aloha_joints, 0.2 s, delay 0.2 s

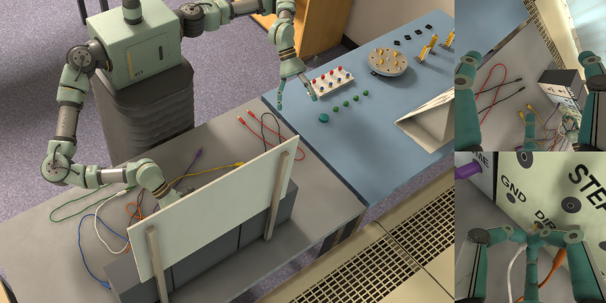R joints 57 41 -69 106 48 -67 159, 634 -154 910, 73 25 -64, 32 -95 -1, 5, tips 0 -14 134, 3 2 127, -9 9 133. L joints 83 82 -71 127 87 -75 -115, 508 381 1100, 73 -9 -67, 67 -6 74, 142, tips 0 82 147, 71 -41 147, -71 -41 147. Torso joints 380. Base. Camera 1301 -537 2317, -49 37 -79, 57 82 3
[1.456, 1.430, -1.232, 2.219, 1.518, -1.315, -2.001, 1.00, 0.000, 0.082, 0.147, 0.071, -0.041, 0.147, -0.071, -0.041, 0.147, 0.997, 0.722, -1.209, 1.842, 0.838, -1.164, 2.768, 0.03, 0.000, -0.014, 0.134, 0.003, 0.002, 0.127, -0.009, 0.009, 0.133, 0.380, 0.000, 0.000, 0.000]

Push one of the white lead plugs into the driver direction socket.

[1.455, 1.430, -1.232, 2.218, 1.518, -1.314, -2.002, 1.00, 0.000, 0.082, 0.147, 0.071, -0.041, 0.147, -0.071, -0.041, 0.147, 0.996, 0.717, -1.207, 1.831, 0.830, -1.160, 2.766, 0.00, 0.000, -0.005, 0.128, 0.001, 0.000, 0.126, 0.000, 0.000, 0.126, 0.380, 0.000, 0.000, 0.000]
